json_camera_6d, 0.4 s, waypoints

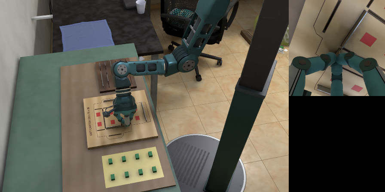R -78 111 1252, 0 70 71, -21 -70 69, 0, tips 0 -10 152, 6 3 151, -5 3 151. Base. Camera 1016, 0 -70 -71
{"arm": {"position": [-0.078, 0.111, 1.252], "rotation": [-0.978, 0.149, -0.144, -0.207, -0.695, 0.688], "gripper": 0.000, "thumb": [0.000, -0.010, 0.152], "index": [0.006, 0.003, 0.151], "middle": [-0.005, 0.003, 0.151]}, "base": [0.000, 0.000, 0.000]}

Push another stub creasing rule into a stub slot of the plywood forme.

{"arm": {"position": [-0.078, 0.116, 1.258], "rotation": [-0.978, 0.149, -0.144, -0.207, -0.695, 0.688], "gripper": 0.019, "thumb": [0.000, 0.010, 0.140], "index": [-0.019, -0.011, 0.131], "middle": [0.018, -0.011, 0.131]}, "base": [0.000, 0.000, 0.000]}
